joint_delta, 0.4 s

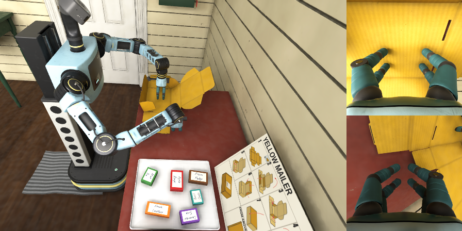R joints 49 45 -40 90 84 -82 -58, 545 -182 836, 15 53 -84, -1 85 53, 14, tips 18 -15 131, 19 15 131, -19 15 131, -19 -15 131. L joints 70 37 -75 103 75 -96 -29, 457 122 796, 0 0 -100, 4 100 0, 67, tips 19 43 131, 19 -41 130, -19 -41 130, -19 42 131. Torso joints 581. Base. Camera 438 -902 1594, 8 71 -69, 100 -4 8

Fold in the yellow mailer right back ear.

R563379449361410546475500t501501500i500500500m500500500r500500500 L493499496496492508497502t500500500i500498501m500498500r500501500 B500500500
